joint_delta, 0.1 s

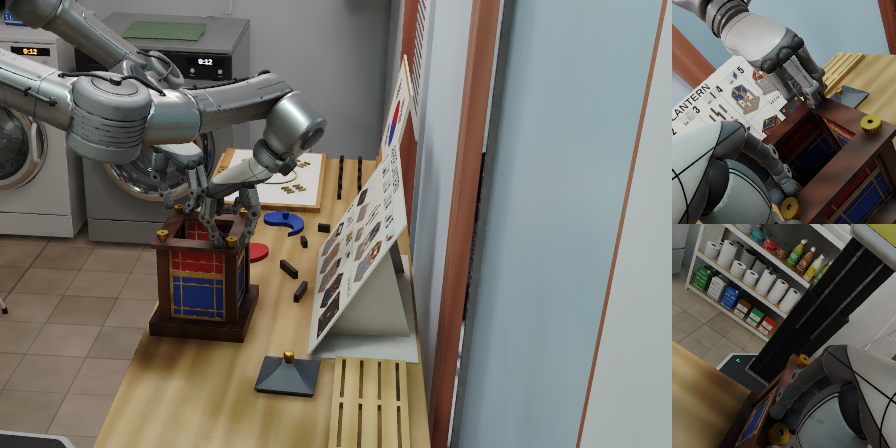R joints 71 25 -70 74 108 -103 -116, 582 -60 196, 1 0 -100, -100 0 -1, 24, tips 15 30 134, 25 71 136, 6 71 135, -11 43 71. L joints 37 38 -73 136 10 -95 79, 461 63 197, 0 0 -100, -98 21 0, 23, tips 15 -31 134, 25 -70 135, 7 -70 135, -11 -43 71. Torso joints 850. Base. Camera 848 -1397 842, -6 91 -41, 100 9 4

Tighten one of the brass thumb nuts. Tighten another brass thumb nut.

R500500500500500500501499t500500500i500501500m500501500r500500499 L500499499499499500499499t500499500i500500500m500500500r500500500 B500500500
